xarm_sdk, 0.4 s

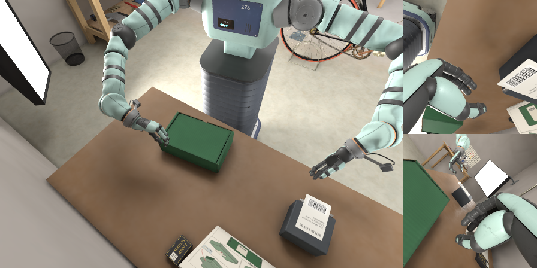R 596 -72 142, 9 43 -90, -1 90 43, 14, tips 12 26 104, 18 53 106, 4 53 106. L 503 438 119, 86 -49 -17, 33 27 90, 26, tips 13 -20 105, 18 -58 105, 4 -59 105. Base. Camera 883 237 761, -49 -27 -83, -42 91 -5
right.set_servo_cartesian([596.3, -72.0, 141.9, 154.6, 5.1, 178.5])
right.set_gripper_position(153)
right.move_thumb(12.3, 26.0, 104.1)
right.move_index(18.0, 52.9, 105.8)
right.move_middle(3.6, 53.3, 105.6)
left.set_servo_cartesian([502.7, 438.3, 119.2, 100.8, 23.2, 64.7])
left.set_gripper_position(270)
left.move_thumb(12.9, -20.3, 104.7)
left.move_index(17.7, -58.5, 105.2)
left.move_middle(3.6, -58.5, 105.1)
base.move(0.0, 0.0, 0.0)

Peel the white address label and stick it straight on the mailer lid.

right.set_servo_cartesian([596.3, -72.0, 141.9, 154.5, 5.1, 178.5])
right.set_gripper_position(151)
right.move_thumb(12.4, 25.8, 104.5)
right.move_index(18.0, 53.0, 105.8)
right.move_middle(3.6, 53.2, 105.6)
left.set_servo_cartesian([520.0, 487.8, 87.9, 90.7, 1.8, 58.1])
left.set_gripper_position(275)
left.move_thumb(13.0, -20.1, 104.7)
left.move_index(17.6, -59.1, 105.2)
left.move_middle(3.6, -59.1, 105.3)
base.move(-0.1, 0.0, 0.0)
